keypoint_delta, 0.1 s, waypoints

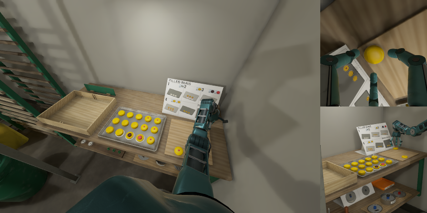R 343 659 467, 0 100 0, -96 0 -29, 71, tips 0 -44 153, 38 22 152, -38 22 152. Base. Head 47 45. Camera 1518, 0 71 71, 100 0 0

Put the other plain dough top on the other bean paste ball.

R499530501505500501497500497i500500500m499500500 B501500500 E499500
